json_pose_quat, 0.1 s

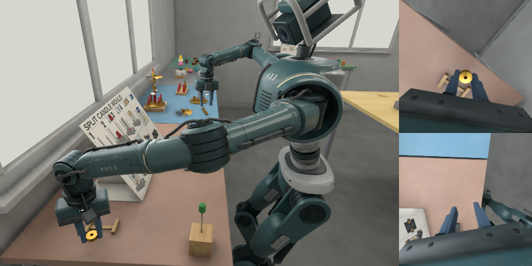R 380 -297 173, -1 0 -100, -92 -39 0, 38. L 559 456 54, -1 0 -100, 84 54 0, 27. Base. Camera 216 826 558, 15 -89 -44, -98 -18 2
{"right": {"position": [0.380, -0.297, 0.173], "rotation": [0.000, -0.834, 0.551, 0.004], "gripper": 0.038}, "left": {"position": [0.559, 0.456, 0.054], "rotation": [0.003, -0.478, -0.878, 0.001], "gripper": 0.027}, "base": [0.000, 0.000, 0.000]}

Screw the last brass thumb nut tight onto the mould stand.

{"right": {"position": [0.380, -0.296, 0.173]}, "left": {"position": [0.559, 0.455, 0.059], "rotation": [0.003, -0.478, -0.879, 0.000], "gripper": 0.021}}
